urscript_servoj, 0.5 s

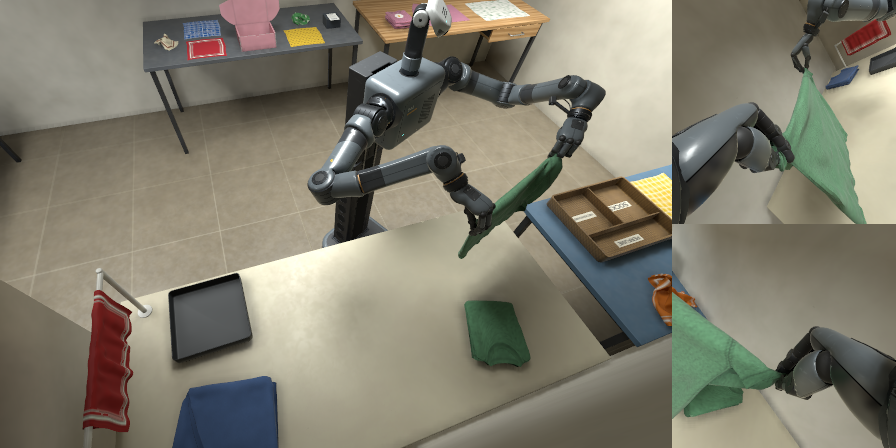R joints 15 74 3 133 49 -75 47, 558 -307 510, 33 -1 -94, 94 -1 33, 0, tips 14 39 124, 24 49 125, 6 50 125, -13 48 121. L joints 48 52 -13 105 99 -77 -22, 586 122 511, 10 -32 -94, -30 89 -33, 0, tips 6 -54 115, 23 -35 115, 6 -46 64, -14 -43 56. Torso joints 808. Base. Camera 640 -990 1252, -39 44 -81, 71 70 4
servoj([0.2581, 1.2838, 0.0606, 2.3268, 0.8579, -1.3017, 0.8149]) # right
rq_move(255) # right
set_thumb([0.014, 0.039, 0.124]) # right
set_index([0.024, 0.049, 0.125]) # right
set_middle([0.006, 0.050, 0.125]) # right
set_ring([-0.013, 0.048, 0.121]) # right
servoj([0.8372, 0.9103, -0.2266, 1.8246, 1.7318, -1.3453, -0.3903]) # left
rq_move(255) # left
set_thumb([0.006, -0.054, 0.115]) # left
set_index([0.023, -0.035, 0.115]) # left
set_middle([0.006, -0.046, 0.064]) # left
set_ring([-0.014, -0.043, 0.056]) # left
set_torso([0.808])
set_base([0.000, 0.000, 0.0000])

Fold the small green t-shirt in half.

servoj([0.2492, 1.2814, 0.0698, 2.3258, 0.8599, -1.2987, 0.8091]) # right
set_thumb([0.023, 0.080, 0.100]) # right
set_index([0.022, 0.024, 0.111]) # right
set_middle([0.006, 0.036, 0.117]) # right
set_ring([-0.013, 0.047, 0.121]) # right
servoj([0.8402, 0.9086, -0.2299, 1.8266, 1.7291, -1.3447, -0.3863]) # left
set_thumb([0.020, -0.073, 0.105]) # left
set_index([0.022, -0.023, 0.105]) # left
set_middle([0.006, -0.045, 0.064]) # left
set_ring([-0.013, -0.043, 0.057]) # left
set_base([0.000, 0.000, -0.0343])
